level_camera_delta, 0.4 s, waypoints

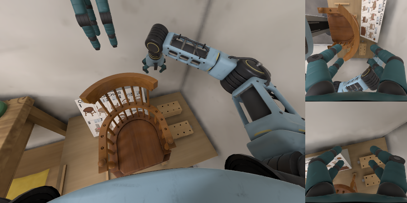R 7 355 483, -4 88 48, 100 0 8, 59, tips 19 -38 131, 19 37 131, -19 38 131, -19 -38 131. L -115 104 270, 1 100 -2, -30 2 95, 59, tips 19 38 131, 19 -38 131, -19 -38 131, -19 38 131. Base. Head -8 54. Camera 759, 0 81 58, 100 0 0

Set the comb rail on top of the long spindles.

done
